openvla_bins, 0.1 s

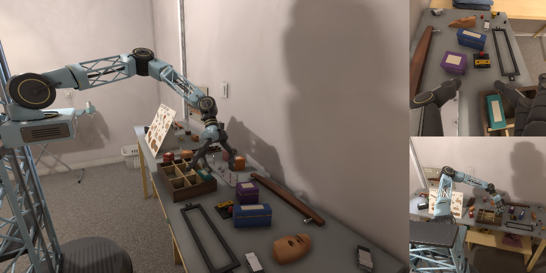R 62 120 784, 17 91 -38, -95 5 -30, 71, tips 0 -48 176, 30 124 157, 0 46 178, -30 124 157. Camera 463, -2 -95 -30

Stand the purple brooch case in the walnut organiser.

141 131 121 124 134 126 144 128 128 128 128 128 128 128 128 128 128 128 128
